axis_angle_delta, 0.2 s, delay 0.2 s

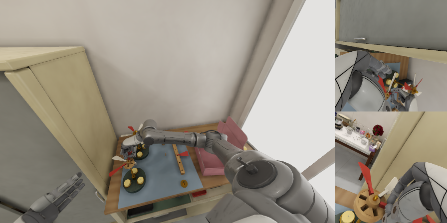R 588 -77 1034, -3 18 -98, 49 86 14, 0, tips 18 43 123, 20 58 125, 7 49 68, -11 46 60. L 465 114 1212, 54 -84 -1, -45 -30 84, 104, tips 9 10 133, 25 -112 135, 6 -113 135, -11 -113 131. Base. Camera 129 -48 1626, 69 -45 -56, -55 -84 0

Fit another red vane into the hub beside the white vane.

right position: 0.0 0.0 0.4; rotation: 0.51 0.86 0.01 1.4; thumb: -0.1 -0.3 0.0; index: -0.1 0.3 0.0; middle: 0.0 0.0 0.1; ring: 0.0 -0.1 0.1
left position: 0.0 0.0 0.0; rotation: 0.91 0.42 -0.07 0.1
base: 0.0 0.0 0.0
